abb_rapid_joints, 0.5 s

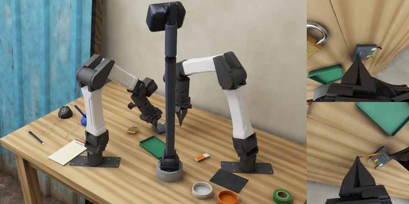R joints 46 20 93 66 89 46, 264 -37 69, -1 2 -100, 1 100 2, 0. L joints 37 -1 133 29 66 -103, 307 77 24, 1 -51 -86, 59 -69 42, 0. Camera -1199 -27 984, 87 6 -49, 7 -100 0
T_ROB_R: MoveAbsJ [46.1,19.9,93.2,66.5,88.8,46.5], vmax, fine, tool0;
T_ROB_R: g_MoveTo 0.0;
T_ROB_L: MoveAbsJ [37.0,-1.4,132.6,28.8,66.4,-102.6], vmax, fine, tool0;
T_ROB_L: g_MoveTo 0.0;

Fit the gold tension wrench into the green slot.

T_ROB_R: MoveAbsJ [38.2,35.4,73.5,70.0,88.7,18.6], vmax, fine, tool0;
T_ROB_L: MoveAbsJ [37.0,-1.5,132.6,28.7,66.4,-102.6], vmax, fine, tool0;
